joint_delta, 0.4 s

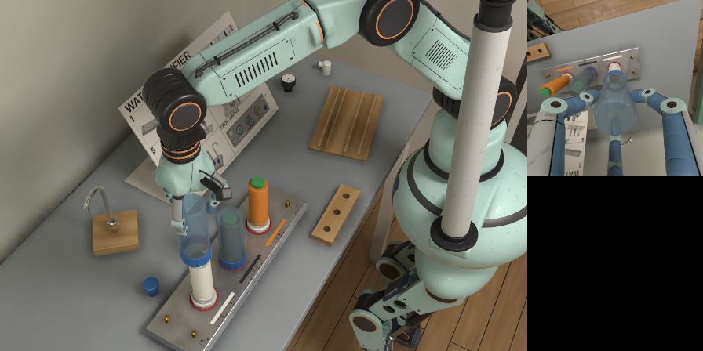R joints -58 34 67 -5 76 12, 317 502 322, -1 0 -100, 67 74 0, 51, tips 0 -33 146, 29 17 146, -29 17 146. Torso joints 302. Base. Camera -135 1033 1189, 33 -57 -75, -87 -50 0

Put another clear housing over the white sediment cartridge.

R503501530499469500485t500514496i480491492m519490493 B500500500
